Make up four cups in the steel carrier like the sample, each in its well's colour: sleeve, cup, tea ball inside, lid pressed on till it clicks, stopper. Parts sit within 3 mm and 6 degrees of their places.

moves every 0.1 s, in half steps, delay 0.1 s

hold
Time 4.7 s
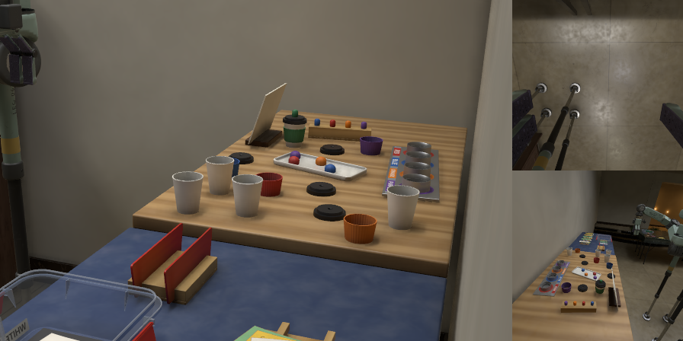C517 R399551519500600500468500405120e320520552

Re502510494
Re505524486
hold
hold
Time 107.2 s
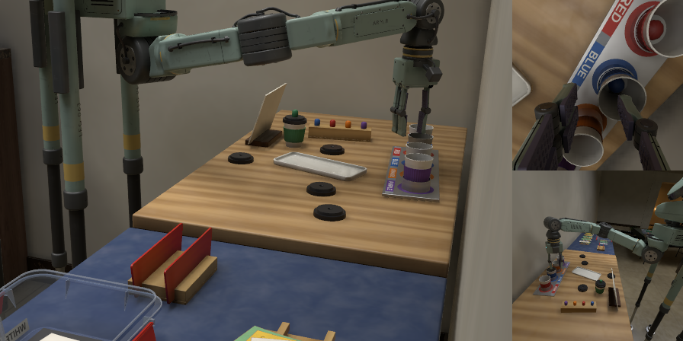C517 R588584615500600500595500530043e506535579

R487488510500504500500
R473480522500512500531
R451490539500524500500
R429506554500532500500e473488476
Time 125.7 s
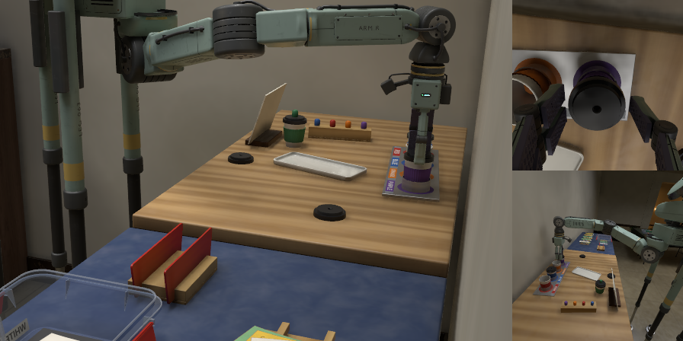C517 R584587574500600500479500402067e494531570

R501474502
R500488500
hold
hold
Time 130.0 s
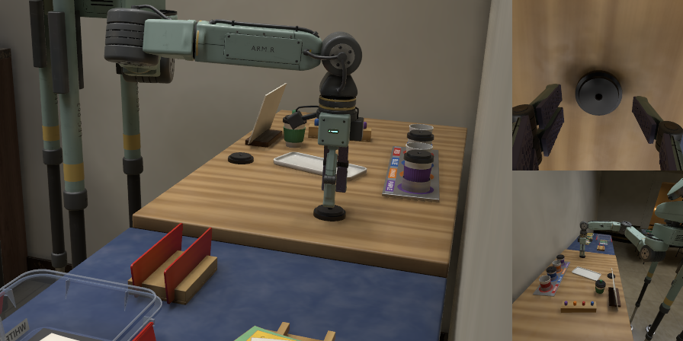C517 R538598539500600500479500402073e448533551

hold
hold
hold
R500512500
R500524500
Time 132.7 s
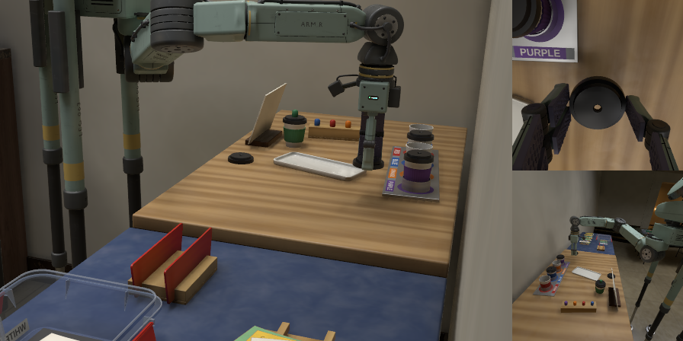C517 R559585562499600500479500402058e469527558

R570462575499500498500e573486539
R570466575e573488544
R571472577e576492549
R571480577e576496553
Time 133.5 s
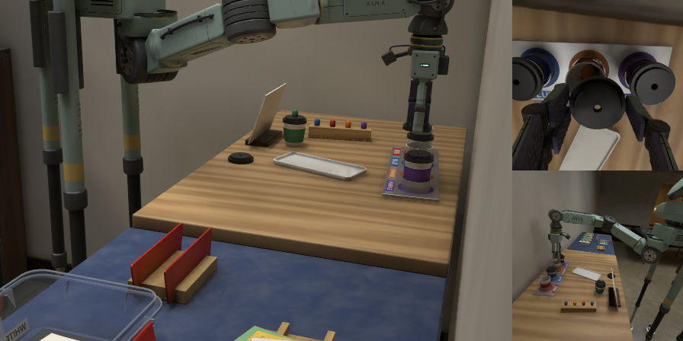C517 R588577594500600500479500402058e500525577

R504532502
hold
hold
hold
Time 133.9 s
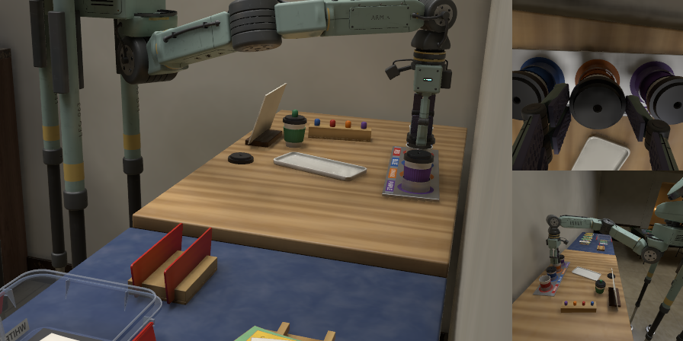C517 R590583596500600500479500402058e501528577

hold
R498508501
R498518501
R498520501
R499514498
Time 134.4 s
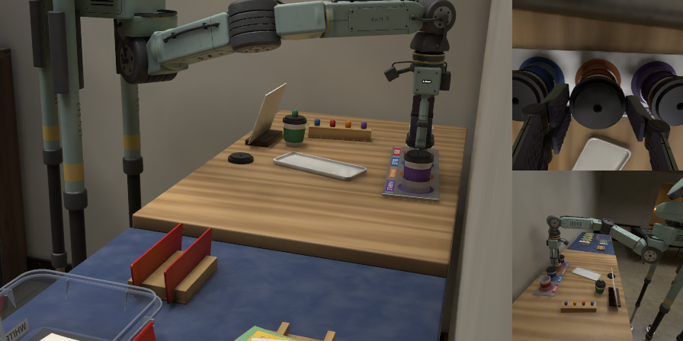C517 R589585596500600500479500402058e501529577

R499506498
hold
R500504500
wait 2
R500502500
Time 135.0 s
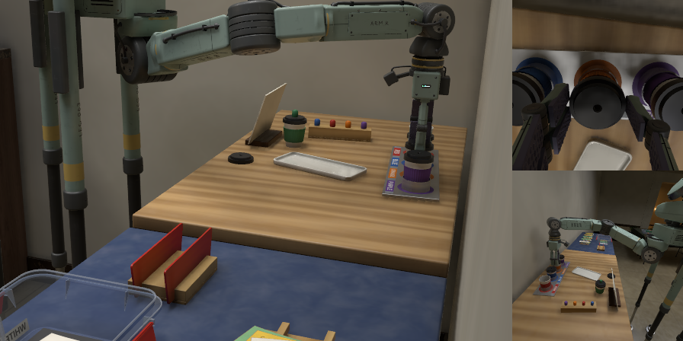C517 R589587596500600500479500402058e501530576

R500502500500500500510
R500502500500500500509
hold
hold
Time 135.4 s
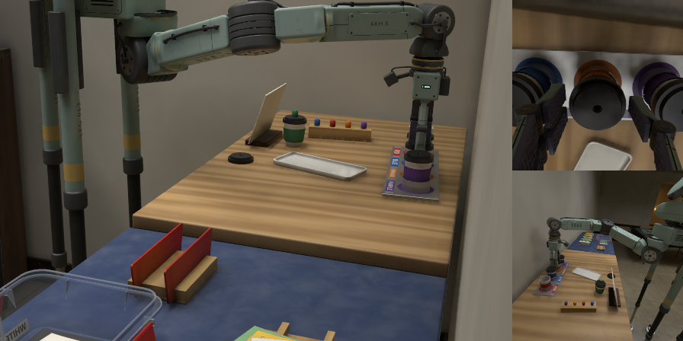C517 R589587596500600500479500402067e501530576

R500496500
R500482500
R500470500e499480507
R500474500
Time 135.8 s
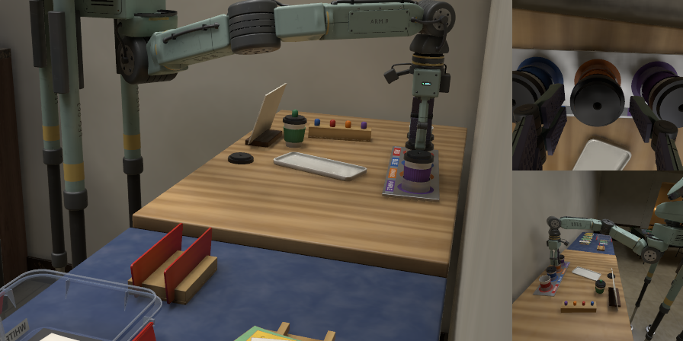C517 R589583596500600500479500402067e501528577

R500486500
hold
hold
R500500500500500500463
hold
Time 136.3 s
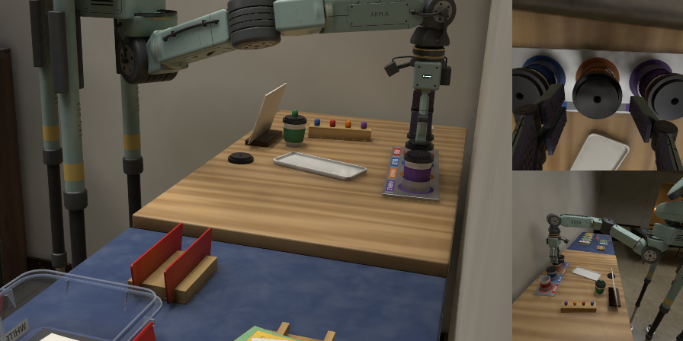C517 R589582596500600500479500402067e501527577

hold
hold
hold
hold
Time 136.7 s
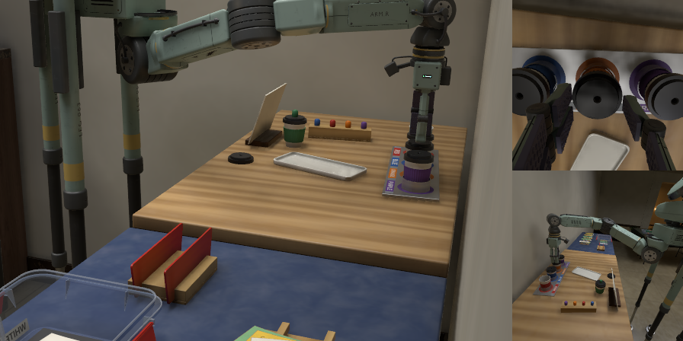C517 R589582596500600500479500402049e501527577

hold
hold
hold
R500508500
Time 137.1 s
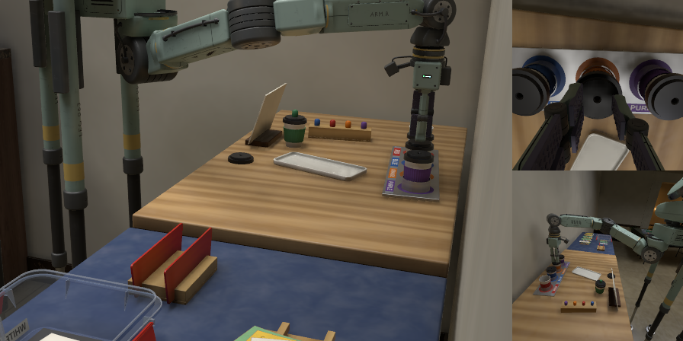C517 R589582596500600500479500402030e501527577

R500514500
R500512500
hold
hold
R500510500
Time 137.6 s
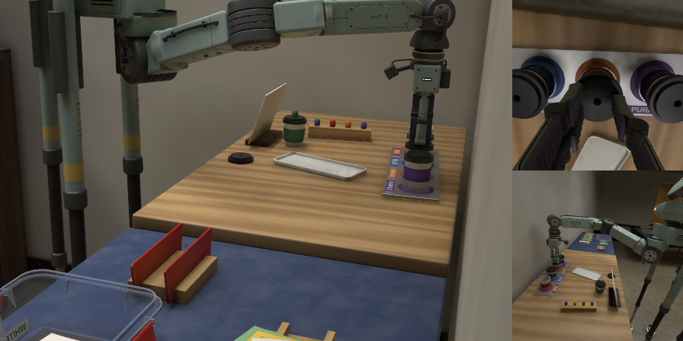C517 R589583596501600500479500402030e501528577

R500516500
R500520500
R502520499
R502522499
hold
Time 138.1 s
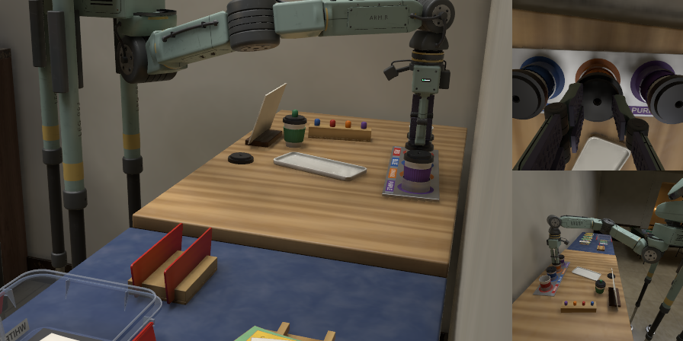C517 R589584596501600500479500402030e501528577

hold
R497500499
R489480497501500502540
R462468494500500500540e469474481
R431464488500502500540e438464464
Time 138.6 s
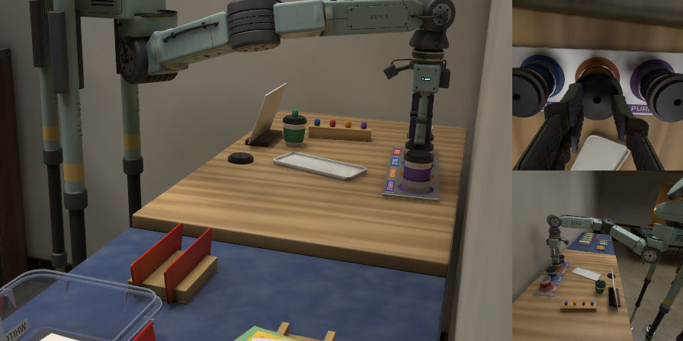C517 R588581596500600500479500402031e498526575

R412474483500502500539e422472452
R403484483501502502500e418500445
R401488483501502502500e415508447
R398490482501502502500e408498455
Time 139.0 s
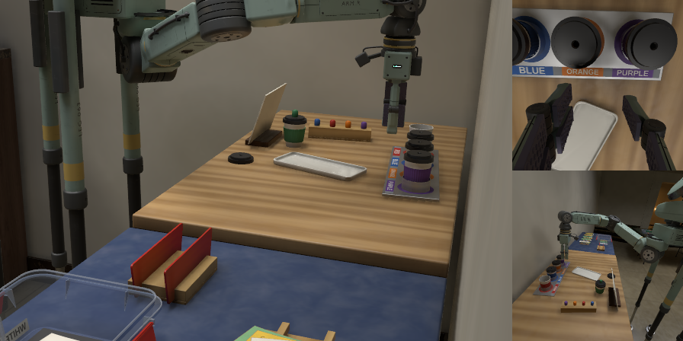C517 R571576593501600500478500402058e485523566

R396492483501502502500e406492464
R396494483501504502500e405494471
R398494482e402494477
R398494482e402498482
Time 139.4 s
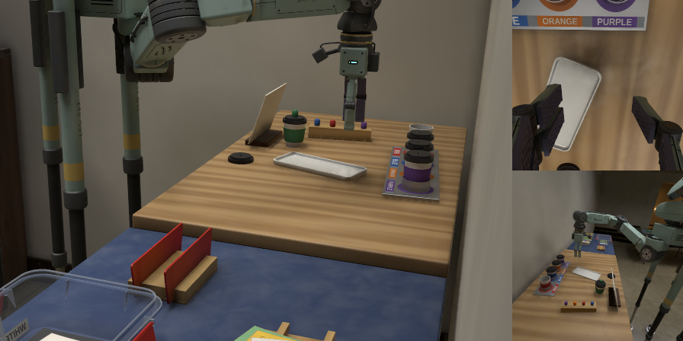C517 R549575589501600500476500403073e464522558

R396494483501502502500e401500487
R398494482e399502493
R398494482501502502500e398508498
R401494483501502502500e399510504
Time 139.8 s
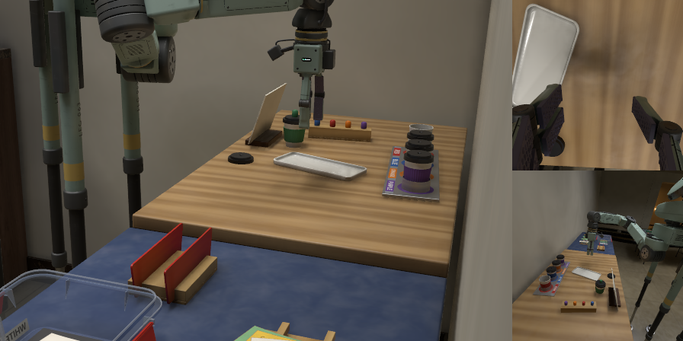C517 R526573585501600500475500403073e441522555

R398496482501504502500e397512512
R396496483e395518518
R398496482e393508530
R398498482499502503500e394506539
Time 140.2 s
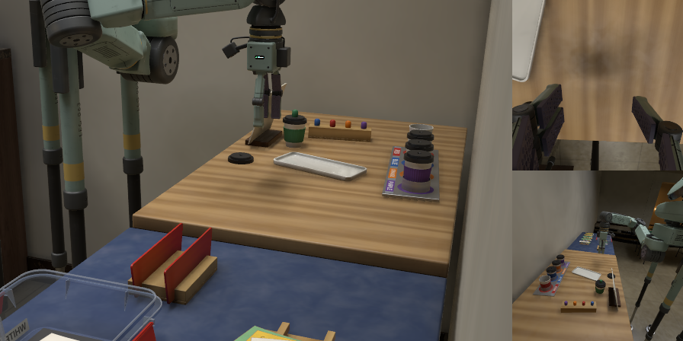C517 R504572581501600500473500404073e418525557

R398504482e397520542
R403510483501502502500e403534543
R426518487
R451524491501502502500
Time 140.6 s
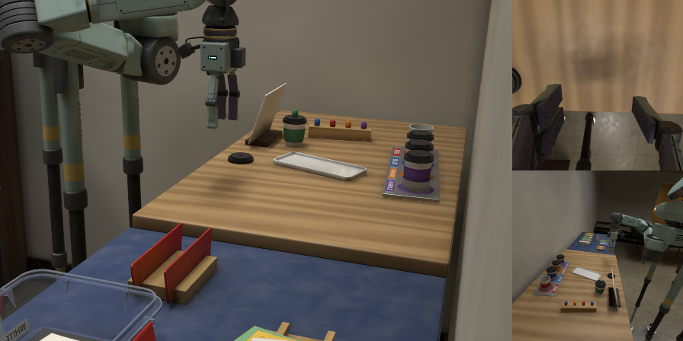C517 R483573577501600499471500404073e394530566

R476516495
hold
hold
hold
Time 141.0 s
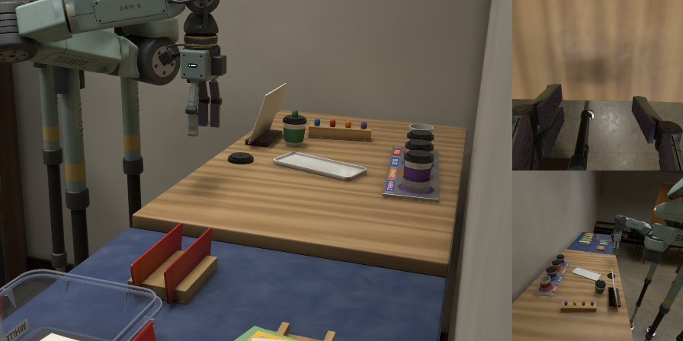C517 R476576576501600500471500404073e388534569

B500501500
B500506500
B501513500
B501520500
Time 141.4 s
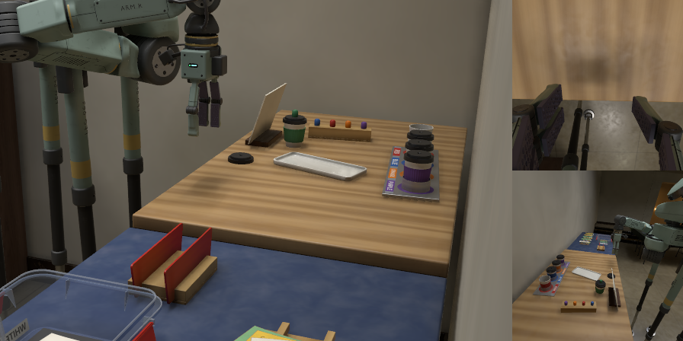C517 R476576577500600500470500404073e388534570

B502525500
B502530500
B503534500
B503538500
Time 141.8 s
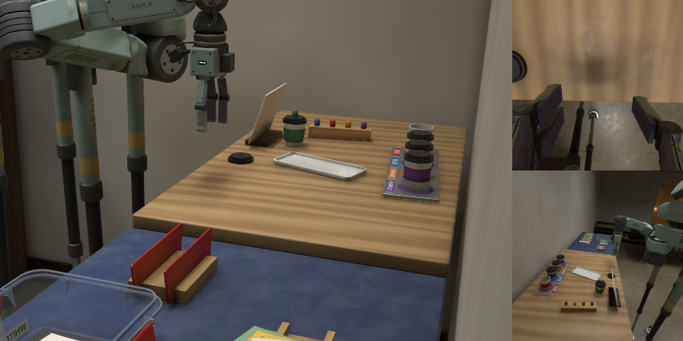C517 R480576586500600500471500404073e392534579

B503540500
B503540500
B503540499
B503538499
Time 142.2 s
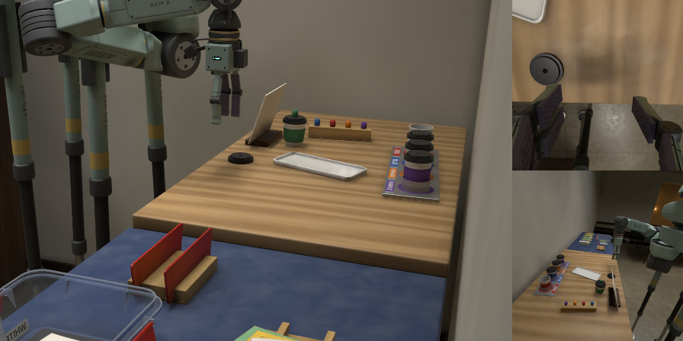C517 R487576602500600500471500404073e398534595

B503534500
B503531500
B502526500
B501520500
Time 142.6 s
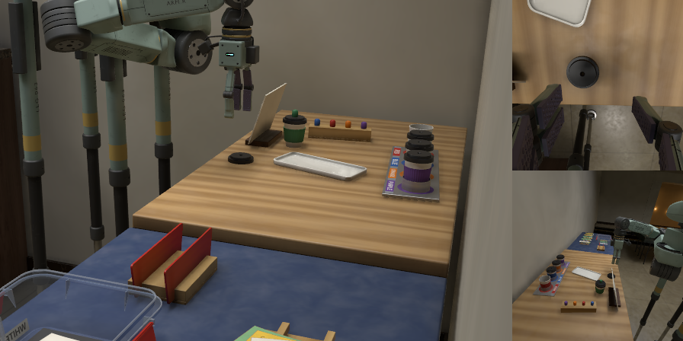C517 R492576617500600500470500404073e404534610

B501513500
B501507500
hold
hold
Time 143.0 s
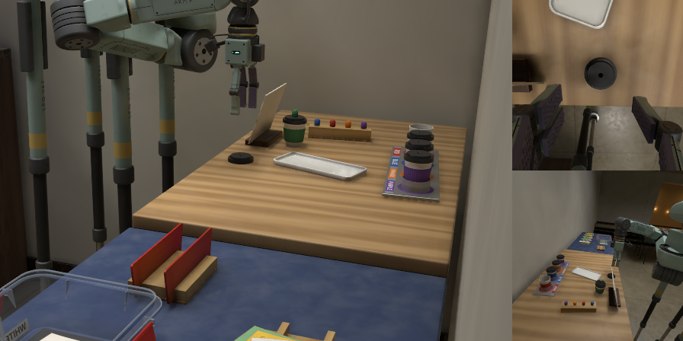C517 R495576623500600500470500404073e406534616

hold
R501522497
R500546496
R501572493
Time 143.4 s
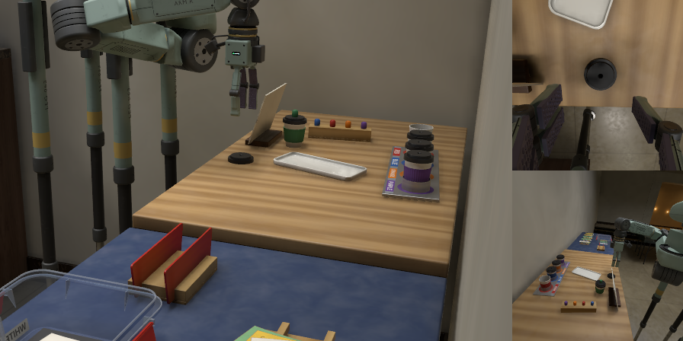C517 R495578623500600500470500405073e406535616

R500586491500498500500e494540497
R500576496
R501556497
R500530500
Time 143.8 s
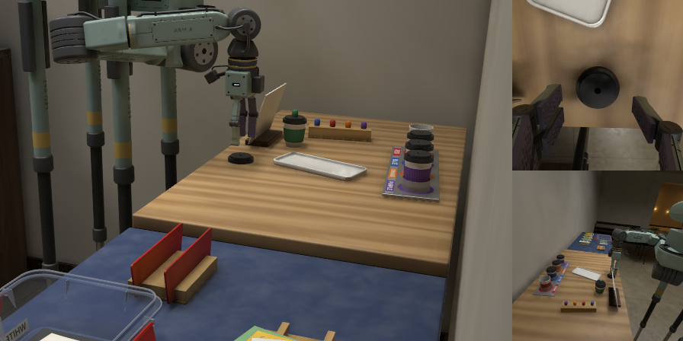C517 R495595621500600500471500404073e405543615

R500508500
hold
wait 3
R502498499
hold
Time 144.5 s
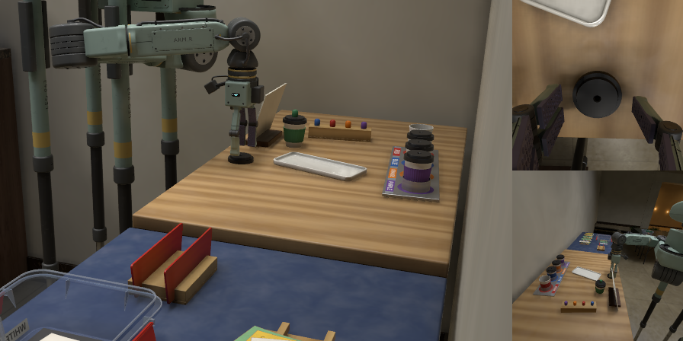C517 R495599621500600500471500404073e405546615

hold
hold
R498512501
R498524501
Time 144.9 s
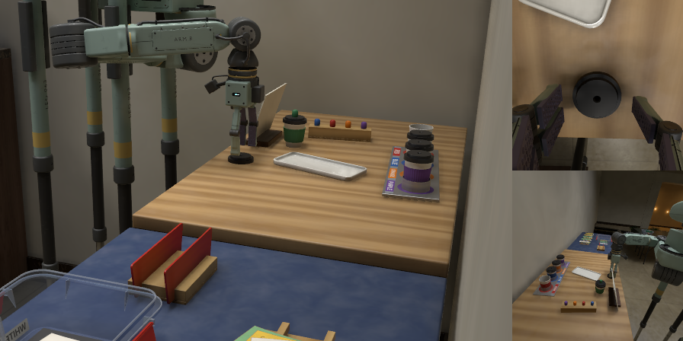C517 R495600621500600500471500404073e405546614

R498526501
R499522503
R500512500
R500504500
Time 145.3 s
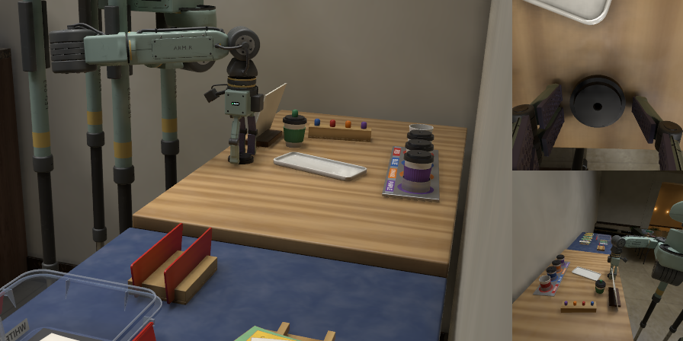C517 R495604621500600500471500404073e405548614

hold
R500500500500500500483
R500500500
hold
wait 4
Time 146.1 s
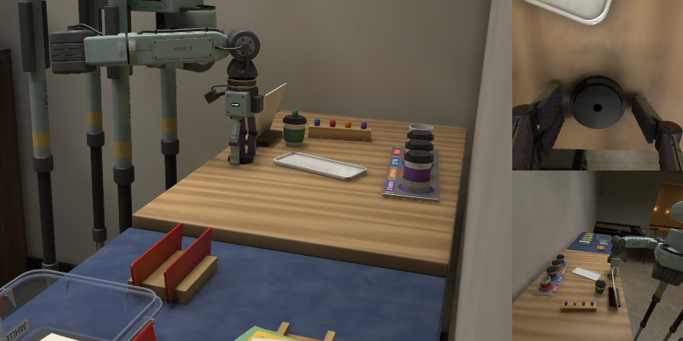C517 R495604621500600500471500404070e405549614

hold
hold
hold
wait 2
R505480502
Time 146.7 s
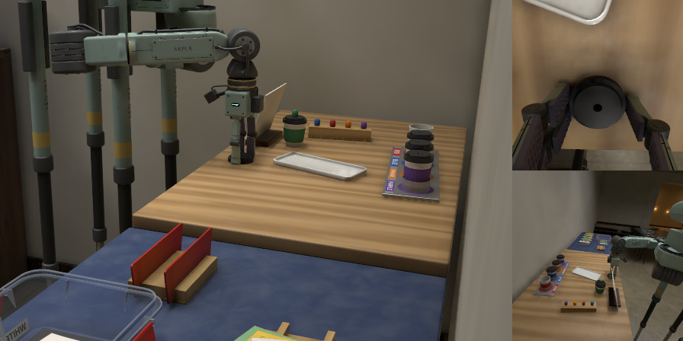C517 R495604621500600500471500404058e405549614

R515462503e517472490
R547458506e551464469
R579464510e589464450
R598470515e612464446
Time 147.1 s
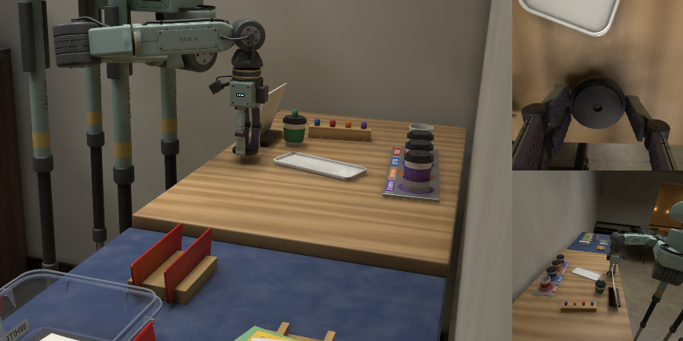C517 R499598622500600500471500404058e410544611

R604474517
R604476517
R608476517
R606478516e615474483
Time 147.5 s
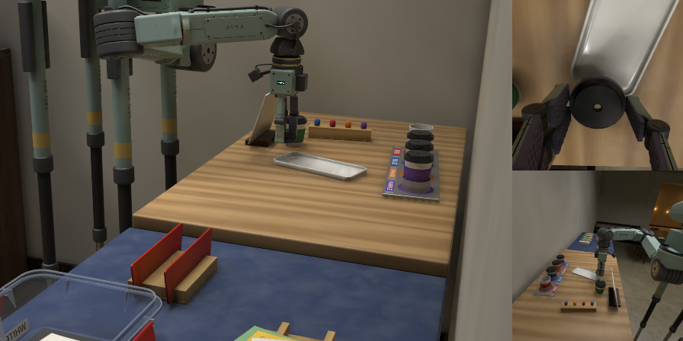C517 R522591626500600500471500404058e435537601

R607478518e615474492
R606478516e610480500
R605480514e607486506
R606480516e606486513
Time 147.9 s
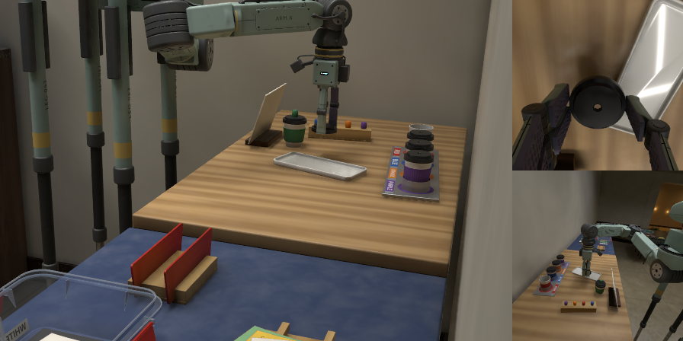C517 R545587630499600500471500404058e461532599

R606478516e603486520
R605478514499500498500e602492525
R605480514e598494532
R605484514e595494538
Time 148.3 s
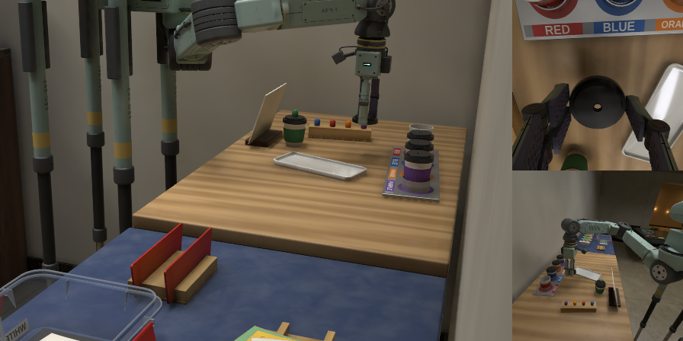C517 R569582634499600500471500404058e484529603

R605486514e594496543
R602492513
R591504510
R559522506
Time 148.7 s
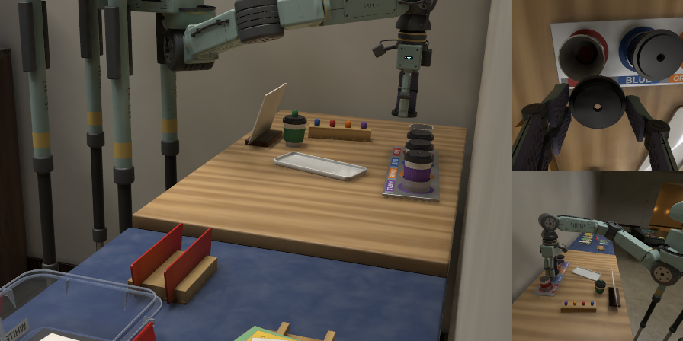C517 R592578638499600500471500404058e506529613

R528532500
R508524498
hold
hold
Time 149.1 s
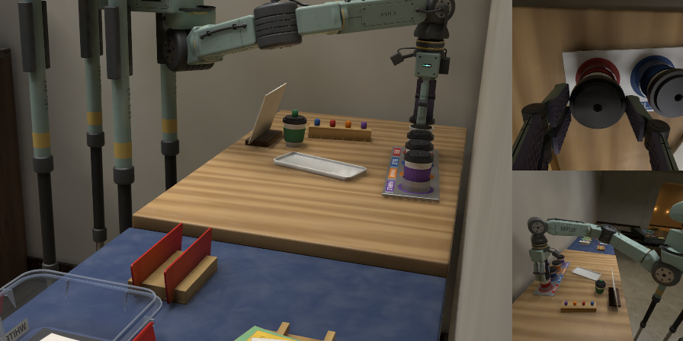C517 R600583639500600500471500404058e513532617

hold
R500510500
R500518500
R500518500e499502498
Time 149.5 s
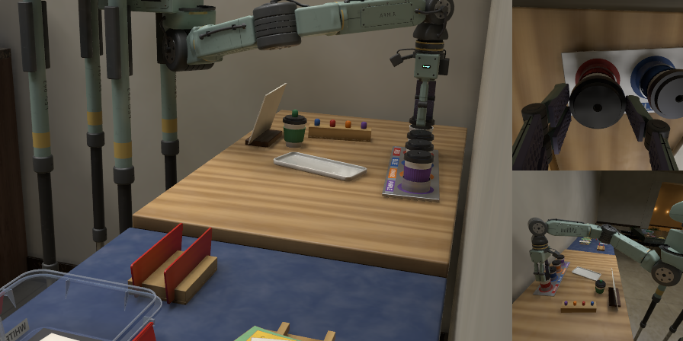C517 R600584639500600500471500404058e513533617

R500514500
hold
hold
R500504500
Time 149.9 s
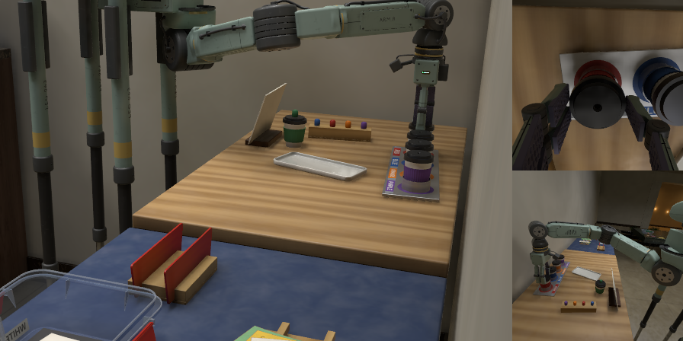C517 R600587639500600500471500404058e513534616

hold
hold
R500502500
R500500500500500500509
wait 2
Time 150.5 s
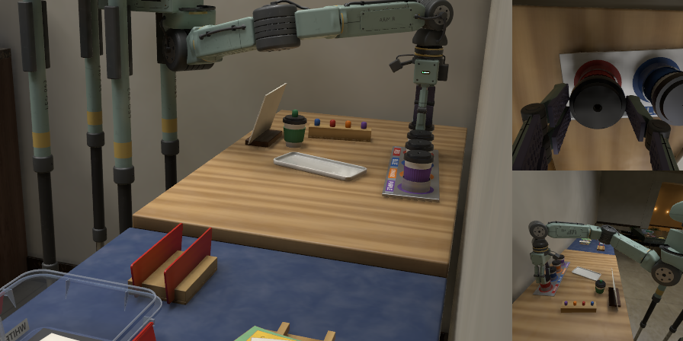C517 R600587639500600500471500404061e513534616

hold
R500498500
R500484500
R500470500
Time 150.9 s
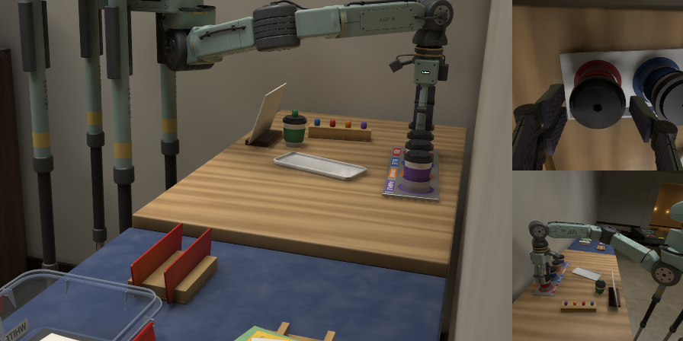C517 R600586639500600500471500404067e513534616

R500474500
R500488500
hold
hold
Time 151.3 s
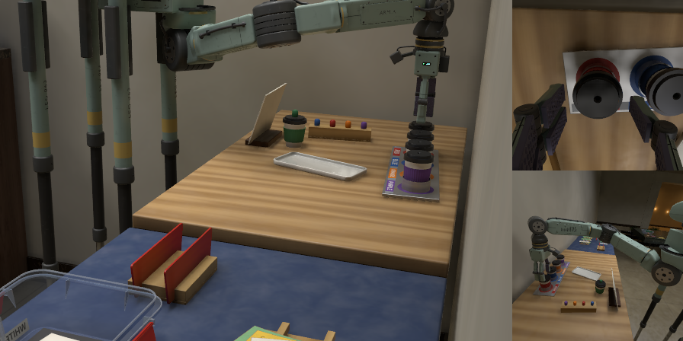C517 R600582639500600500471500404067e513532617

R500500500500500500463
hold
hold
hold
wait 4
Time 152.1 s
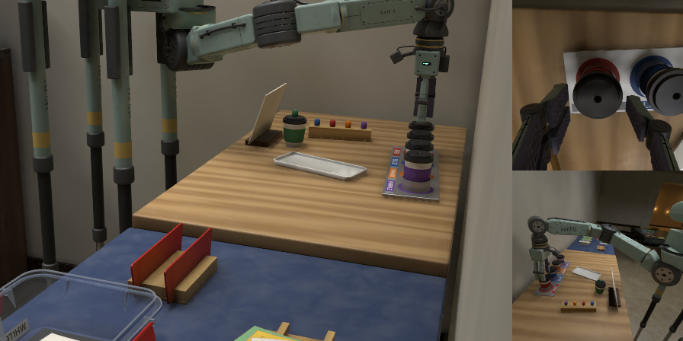C517 R600582639500600500471500404056e513532617

hold
hold
hold
hold
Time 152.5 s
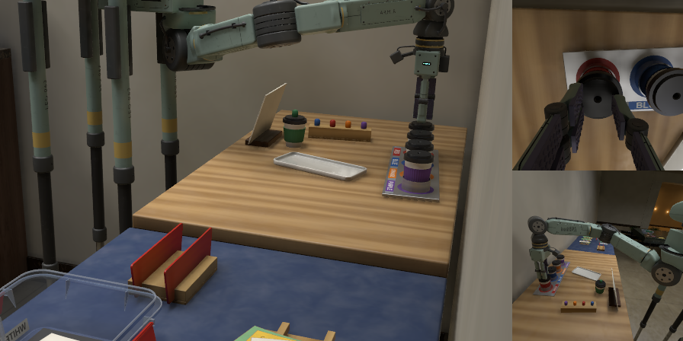C517 R600582639500600500471500404030e513532617

hold
R500508500
R500514500
R500512500
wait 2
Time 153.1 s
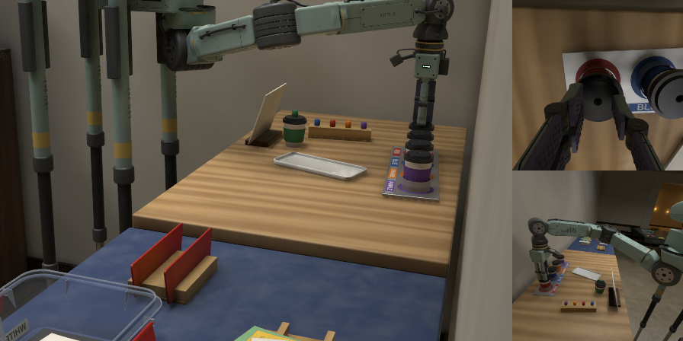C517 R600583639501600500471500404030e513533617

R500510500
R499516498
R499520498
R500522500
hold
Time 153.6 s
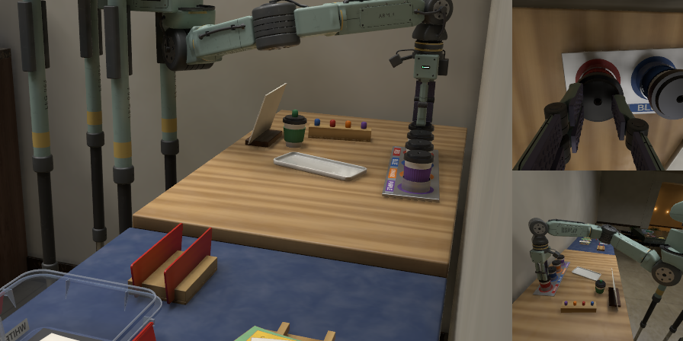C517 R600584639501600500471500404030e513533616

hold
R498500501e499490503
R494482506499500503497
R475472525
R454472549
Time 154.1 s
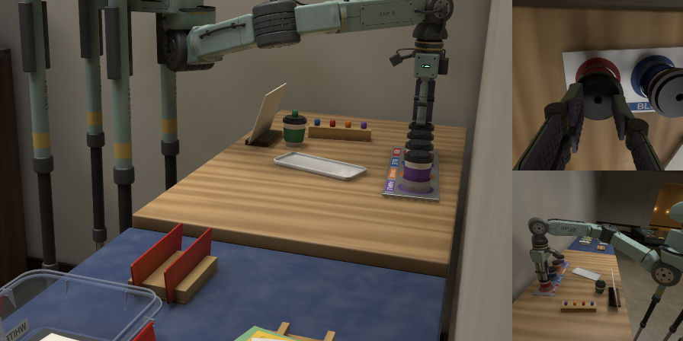C517 R600582639500600500471500404030e512531617

R441486561e465480483
R433498568e465482483
R430504574e469486486
R430508574e475492489
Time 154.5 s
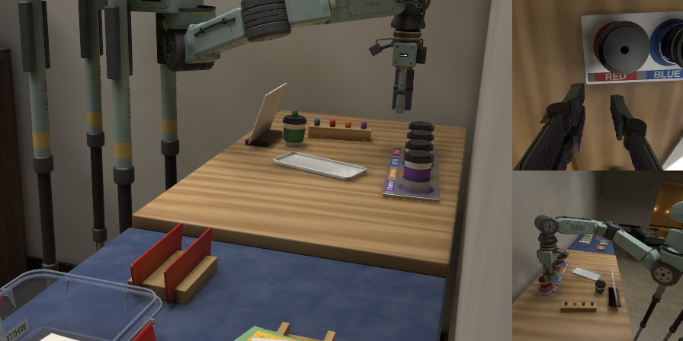C517 R587579652500600499471499404027e506527614

R431510573e481494490
R432514571e484494493
R432522571e488496495
R440530564e496502498
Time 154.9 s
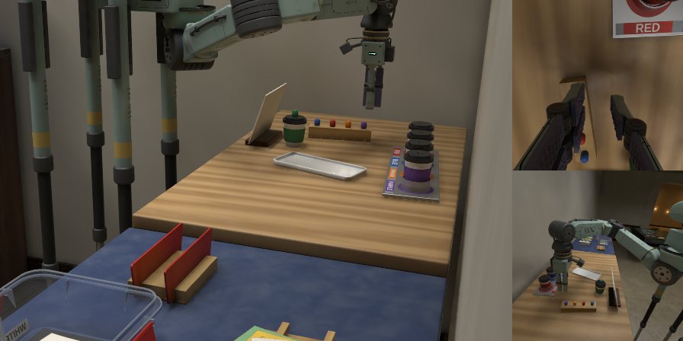C517 R572581667501600499471499404027e501525612

R461534541e501508497
R481536520e502512496
R495524507503500501500
hold
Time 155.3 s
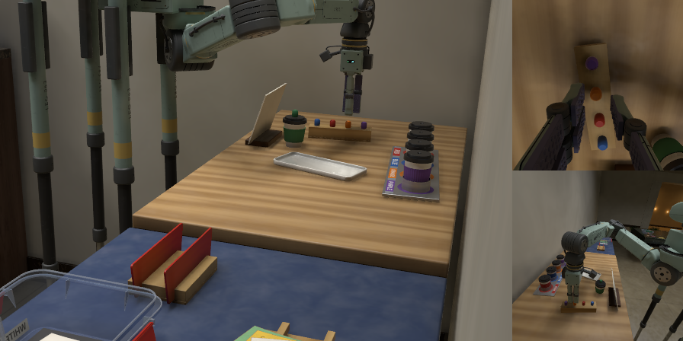C517 R563588677500600499471499404027e501526611

hold
R499500498
R499502498
R497514499
